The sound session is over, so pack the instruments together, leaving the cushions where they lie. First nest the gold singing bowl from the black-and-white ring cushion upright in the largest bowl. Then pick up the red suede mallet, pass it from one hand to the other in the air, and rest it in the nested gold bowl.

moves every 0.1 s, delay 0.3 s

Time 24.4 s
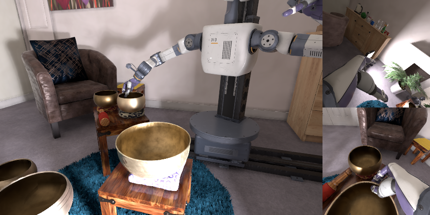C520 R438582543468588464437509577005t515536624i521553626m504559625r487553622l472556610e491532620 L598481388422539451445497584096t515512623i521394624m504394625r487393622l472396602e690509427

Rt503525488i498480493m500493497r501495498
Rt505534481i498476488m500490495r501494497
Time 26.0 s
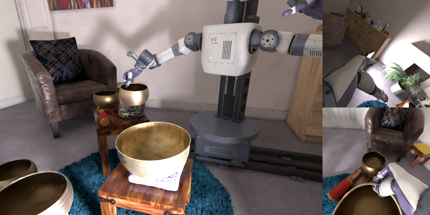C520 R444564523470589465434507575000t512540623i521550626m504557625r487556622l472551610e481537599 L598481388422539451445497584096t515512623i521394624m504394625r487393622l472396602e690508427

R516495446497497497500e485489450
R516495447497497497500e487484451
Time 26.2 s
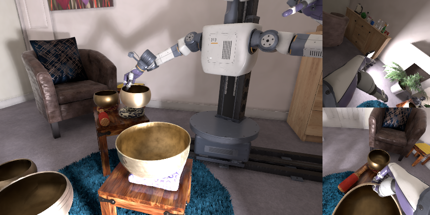C520 R447564512470589465433507574000t512539623i521550626m504557625r487556622l472551610e477537588 L598481388422539451445497584096t515512623i521394624m504394625r487393622l472396602e690508427

R516494447498497497500e490482451
R516494446498496497500e493478450
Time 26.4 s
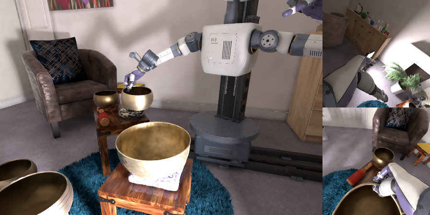C520 R450564501472589464431508572000t513539623i521550626m504557625r487556622l472551609e474535577 L598481388422539451445497584096t515512623i521394624m504394625r487393622l472396602e690508427

R516495446498497497500e495475450
R516495447498497497500e498472451
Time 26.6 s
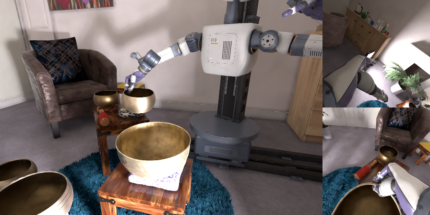C520 R454564490473589463430508571000t513539623i521550626m504557625r487556622l472551609e471532567 L598481388422539451445497584096t515512623i521394624m504394625r487393622l472396602e690508427

R516495447498497497500e502471451
R515494447497497497500e506469452
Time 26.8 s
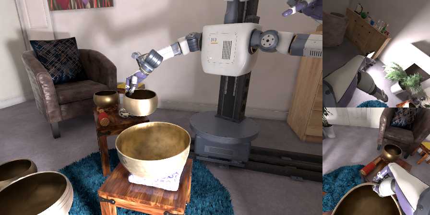C520 R457563479474589463428508569000t513539623i521550626m504557625r487556622l472551609e470527556 L598481388422539451445497584096t515512623i521394624m504394625r487393622l472396602e690508427

R516495447498497497500t511534482l500498499e510468452
R516494447498497497500e515473453
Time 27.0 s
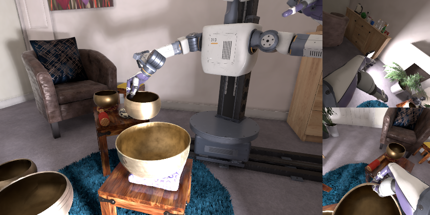C520 R460563468475589462427509568000t513539623i521550626m504557625r487556622l472550609e471521545 L598481388422539451445497584096t515512623i521394624m504394625r487393622l472396602e690508427

R516494447498496497500e520483454
R515494448
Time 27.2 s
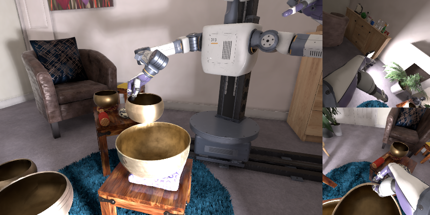C520 R463563457477589461426509566000t513539623i521550626m504557625r487556622l472551609e473515535 L598481388422539451445497584096t515512623i521394624m504394625r487393622l472396602e690508427

R515495451498497497500
R514495456498497497500
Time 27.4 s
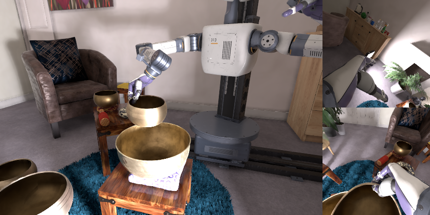C520 R466563446478589461425510565000t513539623i521550626m504557625r487556622l471550609e478511524 L598481388422539451445497584096t515512623i521394624m504394625r487393622l472396602e690508427

R511495466
R507495477498498498500
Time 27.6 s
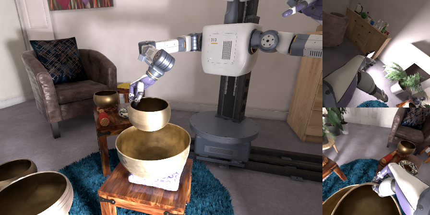C520 R469562435479589461423510563000t514539623i521550626m504557625r487555622l471550609e484510515 L598481388422539451445497584096t515512623i521394624m504394625r487393622l472396602e690508427

R503496489
hold
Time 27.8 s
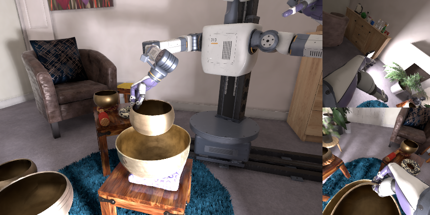C520 R472562426480590460422511562000t514539623i521550626m504557625r487555622l471550609e489510509 L598481388422539451445497584096t515512623i521394624m504394625r487393622l472396602e690508427

R500497501
R501497501498500497500
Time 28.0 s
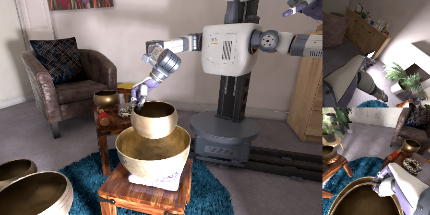C520 R473562422481590460421510561000t514539623i521551626m504557625r487555622l471550609e491510506 L598481388422539451445497584096t515512623i521394624m504394625r487393622l472396602e690508427

hold
R501501501498500497500
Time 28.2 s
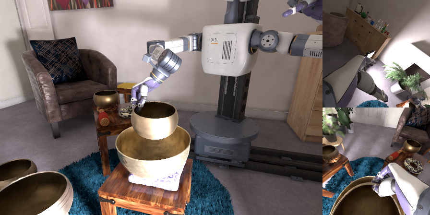C520 R473562421481589460421510561000t514539623i521551626m504557625r487555622l471550609e491510506 L598481388422539451445497584096t515512623i521394624m504394625r487393622l472396602e690509427

R500510501497500497500
R500523501
